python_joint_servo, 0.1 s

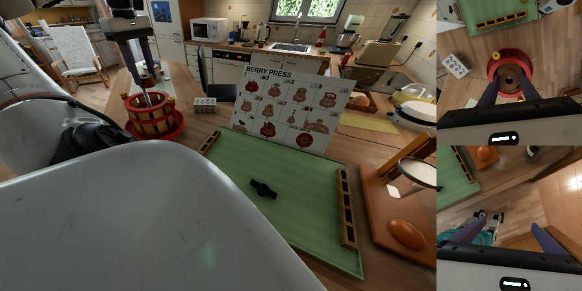R joints -12 130 47 106 137 -102 43, 330 -280 347, 0 0 -100, 0 -100 0, 128. L joints 40 126 -40 79 -64 101 -96, 188 669 272, 1 -1 -100, -89 -45 0, 53. Torso joints 398. Base. Head 58 44. Camera 114 69 471, 38 61 -69, 85 -53 0
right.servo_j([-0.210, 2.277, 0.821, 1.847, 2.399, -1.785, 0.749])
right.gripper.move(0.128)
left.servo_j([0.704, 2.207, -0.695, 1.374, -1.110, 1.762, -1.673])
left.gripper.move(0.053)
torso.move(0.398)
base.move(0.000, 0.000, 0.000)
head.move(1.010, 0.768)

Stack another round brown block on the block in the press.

right.servo_j([-0.211, 2.276, 0.820, 1.848, 2.398, -1.785, 0.749])
left.servo_j([0.667, 2.175, -0.696, 1.242, -1.145, 1.772, -1.777])
left.gripper.move(0.042)
head.move(1.008, 0.768)
